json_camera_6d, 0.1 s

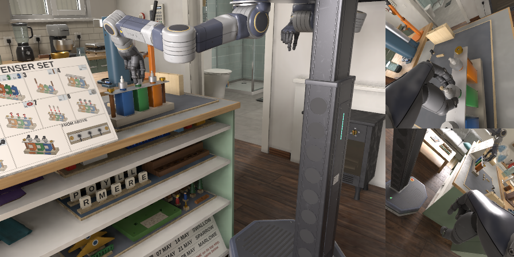R 510 -415 1674, 3 95 31, -67 25 -70, 18, tips 15 24 124, 15 70 126, 7 43 74, -10 40 66, -21 39 59. L -211 -188 1248, 3 95 32, -18 32 -93, 25, tips 15 -26 124, 24 -66 125, 6 -66 124, -10 -43 56, -22 -42 51. Base. Camera 1247, -3 -95 -32
{"right": {"position": [0.510, -0.415, 1.674], "rotation": [0.740, 0.188, -0.646, -0.672, 0.254, -0.696], "gripper": 0.018, "thumb": [0.015, 0.024, 0.124], "index": [0.015, 0.070, 0.126], "middle": [0.007, 0.043, 0.074], "ring": [-0.010, 0.040, 0.066], "little": [-0.021, 0.039, 0.059]}, "left": {"position": [-0.211, -0.188, 1.248], "rotation": [0.983, 0.025, -0.181, -0.180, 0.319, -0.931], "gripper": 0.025, "thumb": [0.015, -0.026, 0.124], "index": [0.024, -0.066, 0.125], "middle": [0.006, -0.066, 0.124], "ring": [-0.010, -0.043, 0.056], "little": [-0.022, -0.042, 0.051]}, "base": [0.000, 0.000, 0.000]}

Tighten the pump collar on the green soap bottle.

{"right": {"position": [0.510, -0.415, 1.674], "rotation": [0.740, 0.188, -0.646, -0.672, 0.253, -0.696], "gripper": 0.018, "thumb": [0.015, 0.024, 0.124], "index": [0.015, 0.071, 0.126], "middle": [0.007, 0.043, 0.075], "ring": [-0.010, 0.040, 0.066], "little": [-0.021, 0.039, 0.059]}, "left": {"position": [-0.211, -0.189, 1.249], "rotation": [0.927, 0.088, -0.366, -0.374, 0.306, -0.875], "gripper": 0.010, "thumb": [0.015, -0.042, 0.119], "index": [0.023, -0.058, 0.123], "middle": [0.006, -0.059, 0.122], "ring": [-0.010, -0.043, 0.056], "little": [-0.021, -0.041, 0.051]}, "base": [0.000, 0.000, 0.000]}
